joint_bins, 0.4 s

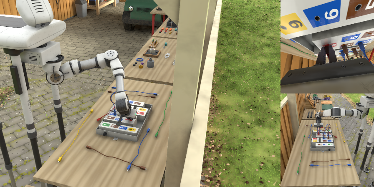R joints -35 104 112 106 97 102 22, 715 29 73, 1 64 -77, -100 0 -2, 12. Torso joints 682. Base. Camera 1152 -1316 1026, -24 84 -48, 96 28 2

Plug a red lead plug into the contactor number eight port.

127 128 127 129 127 127 129 60 128 128 128 128
